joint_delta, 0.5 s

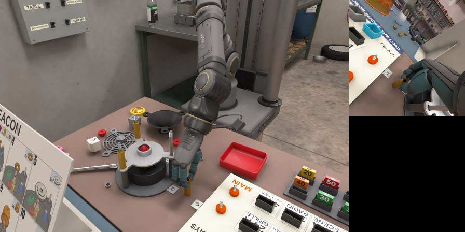R joints 1 22 32 105 -56 33 69, 517 192 45, 0 0 -100, 100 0 0, 9, tips 13 27 104, 20 50 105, 5 47 106. Torso joints 487. Base. Camera 852 441 470, -65 -55 -52, -64 77 -2

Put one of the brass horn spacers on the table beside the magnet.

R500501500500500500500516t500493500i500509500m500512500 B500500500
